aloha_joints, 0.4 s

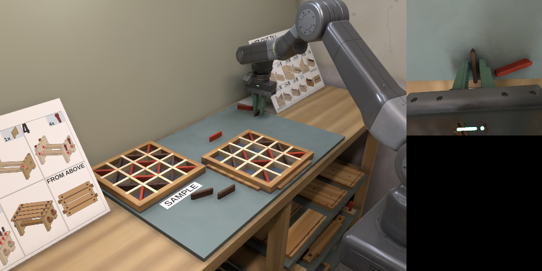R joints 15 65 43 0 72 -115, 719 -237 28, 0 1 -100, 98 18 0, 18. Torso joints 487. Base. Camera -85 767 575, 66 -59 -46, -67 -74 -1
[0.254, 1.134, 0.756, 0.008, 1.249, -2.003, 0.16, 0.487, 0.000, 0.000, 0.000]

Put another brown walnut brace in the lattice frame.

[0.254, 1.136, 0.751, 0.008, 1.253, -2.003, 0.00, 0.487, 0.000, 0.000, 0.000]
